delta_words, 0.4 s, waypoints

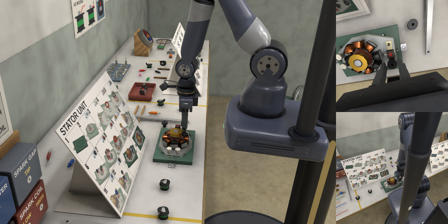R 73 617 1116, 0 100 0, 2 0 100, 31. Base. Camera 1483, 1 46 89, 100 -2 0

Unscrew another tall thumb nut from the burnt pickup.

R away 1 ccw 55 close 10 B500500500
